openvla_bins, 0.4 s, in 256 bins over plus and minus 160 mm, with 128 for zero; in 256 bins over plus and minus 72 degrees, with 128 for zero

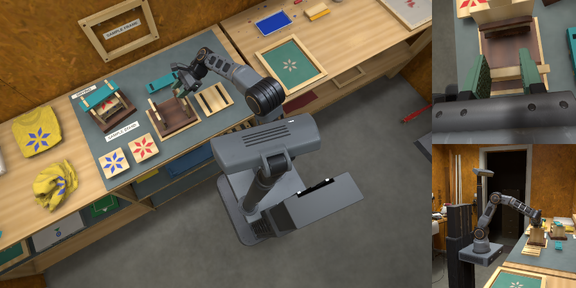R -160 -225 1118, -68 58 46, -49 -82 31, 39. Base. Camera 1168, -3 -34 -94

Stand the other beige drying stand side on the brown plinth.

128 131 136 128 128 128 70 128 128 128
